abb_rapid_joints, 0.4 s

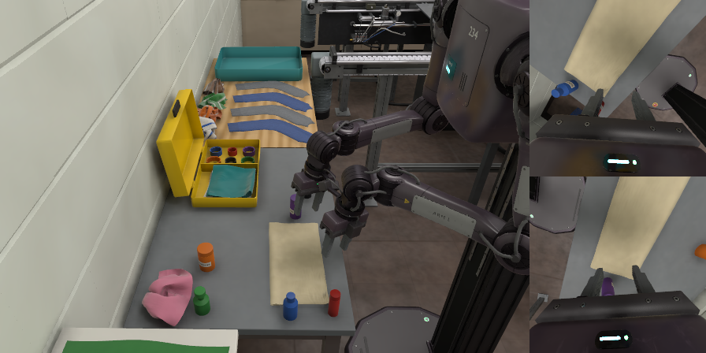R joints -3 6 -25 98 -13 -84 -81, 426 -78 118, 16 2 -99, 86 49 15, 52. L joints -8 12 -42 105 42 -84 -54, 361 79 118, 16 2 -99, -82 -55 -14, 52. Torso joints 929. Base. Camera 503 854 905, 4 -81 -59, -100 -3 -2
T_ROB_R: MoveAbsJ [-2.9,6.3,-24.8,97.9,-12.7,-83.6,-80.9], vmax, fine, tool0;
T_ROB_R: g_MoveTo 52.0;
T_ROB_L: MoveAbsJ [-8.1,11.8,-42.4,105.3,41.7,-83.8,-54.2], vmax, fine, tool0;
T_ROB_L: g_MoveTo 52.0;
Set_torso [928.5];
Set_base [0.0,0.0,0.0];

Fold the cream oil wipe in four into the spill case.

T_ROB_R: MoveAbsJ [5.1,-1.2,-21.8,87.7,-20.2,-89.5,-90.4], vmax, fine, tool0;
T_ROB_R: g_MoveTo 59.0;
T_ROB_L: MoveAbsJ [-3.1,8.2,-43.8,100.7,45.7,-91.1,-47.0], vmax, fine, tool0;
T_ROB_L: g_MoveTo 59.0;
